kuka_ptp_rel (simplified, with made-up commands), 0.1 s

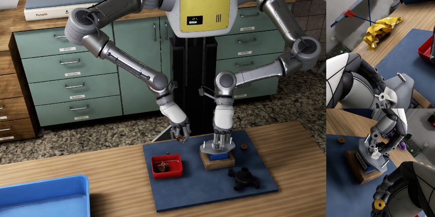R joints 75 63 -100 114 -142 34 -115, 530 -181 93, 1 0 -100, 84 54 1, 17, tips 16 33 133, 25 65 135, 7 68 135, -11 43 66. L joints 63 27 -85 103 26 -73 88, 609 -50 104, 0 -1 -100, -98 22 0, 15, tips 16 -33 133, 25 -64 134, 6 -65 134, -11 -47 60. Torso joints 743. Base. Camera 1642 -366 1061, -80 9 -59, 13 99 -3

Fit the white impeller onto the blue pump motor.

R: PTP_REL {A1 3.28, A2 0.68, A3 -3.25, A4 -0.71, A5 4.54, A6 -3.50, A7 -4.87}
R: GRIP(2.2)
R: SET_thumb({thumb_x 0.0, thumb_y 2.9, thumb_z -2.0})
R: SET_index({index_x -0.3, index_y -1.2, index_z -0.1})
R: SET_middle({middle_x -0.5, middle_y -1.0, middle_z 0.0})
L: GRIP(0.6)
